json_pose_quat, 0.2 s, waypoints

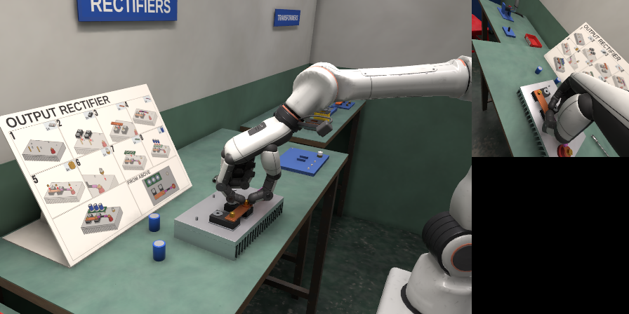R 486 253 74, 0 -1 -100, 82 57 0, 0, tips 25 53 155, 26 79 157, 9 61 105, -14 57 93, -31 55 84. Base. Camera 155 950 476, 43 -83 -36, -88 -48 6
{"arm": {"position": [0.486, 0.253, 0.074], "rotation": [0.003, 0.463, 0.886, -0.001], "gripper": 0.000, "thumb": [0.025, 0.053, 0.155], "index": [0.026, 0.079, 0.157], "middle": [0.009, 0.061, 0.105], "ring": [-0.014, 0.057, 0.093], "little": [-0.031, 0.055, 0.084]}, "base": [0.000, 0.000, 0.000]}

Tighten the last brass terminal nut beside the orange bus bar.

{"arm": {"position": [0.485, 0.253, 0.073], "thumb": [0.027, 0.073, 0.143], "index": [0.030, 0.059, 0.144], "middle": [0.009, 0.061, 0.100], "ring": [-0.014, 0.057, 0.089], "little": [-0.030, 0.056, 0.080]}}
